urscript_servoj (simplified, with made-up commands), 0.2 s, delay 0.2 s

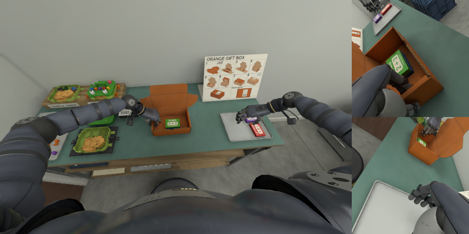R joints 29 75 -48 79 120 -65 -91, 433 -453 86, 1 0 -100, 25 97 0, 75, tips 15 2 124, 21 92 126, 4 92 125, -13 92 121, -28 94 108. L joints 65 35 -92 83 99 -49 -58, 500 89 41, 2 7 -100, 8 99 7, 4, tips 16 -33 124, 23 -53 125, 5 -52 124, -10 -44 56, -22 -41 50. Torso joints 770. Base. Head -6 56. Camera 121 -8 669, 56 -6 -83, -10 -99 0
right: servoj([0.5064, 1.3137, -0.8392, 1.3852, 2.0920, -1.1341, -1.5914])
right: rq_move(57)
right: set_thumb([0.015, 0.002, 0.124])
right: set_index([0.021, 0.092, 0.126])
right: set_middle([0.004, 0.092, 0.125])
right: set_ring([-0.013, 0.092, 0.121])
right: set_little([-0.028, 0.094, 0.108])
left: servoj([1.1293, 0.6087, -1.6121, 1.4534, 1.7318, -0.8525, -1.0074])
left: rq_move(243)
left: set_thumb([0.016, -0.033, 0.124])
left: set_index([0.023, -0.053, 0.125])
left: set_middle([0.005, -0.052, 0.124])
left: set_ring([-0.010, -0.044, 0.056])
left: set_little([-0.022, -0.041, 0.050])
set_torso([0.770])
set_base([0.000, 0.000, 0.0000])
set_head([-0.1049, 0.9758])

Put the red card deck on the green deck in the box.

right: servoj([0.6145, 1.2307, -0.8755, 1.0135, 2.0670, -1.4587, -1.9988])
right: set_little([-0.028, 0.094, 0.107])
left: servoj([1.1301, 0.6096, -1.6124, 1.4554, 1.7309, -0.8522, -1.0052])
left: rq_move(255)
left: set_thumb([0.017, -0.050, 0.118])
left: set_index([0.021, -0.045, 0.122])
left: set_middle([0.005, -0.044, 0.119])
set_base([0.000, 0.000, 0.0004])
